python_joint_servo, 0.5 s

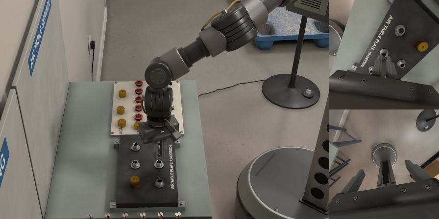R joints 122 10 -84 137 -73 29 -137, 310 -65 1236, 0 0 -100, 0 -100 0, 110. L joints 84 93 -123 57 -56 20 -152, 187 822 945, 0 0 -100, 52 85 0, 11. Torso joints 870. Camera -546 1775 2088, 47 -62 -63, -80 -60 1
right.servo_j([2.128, 0.172, -1.471, 2.388, -1.269, 0.505, -2.388])
right.gripper.move(0.110)
left.servo_j([1.472, 1.630, -2.153, 1.000, -0.979, 0.352, -2.645])
left.gripper.move(0.011)
torso.move(0.870)

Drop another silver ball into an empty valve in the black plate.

right.servo_j([2.128, 0.172, -1.470, 2.389, -1.269, 0.505, -2.387])
left.servo_j([1.432, 1.603, -2.209, 0.997, -0.885, 0.394, -2.585])
left.gripper.move(0.009)
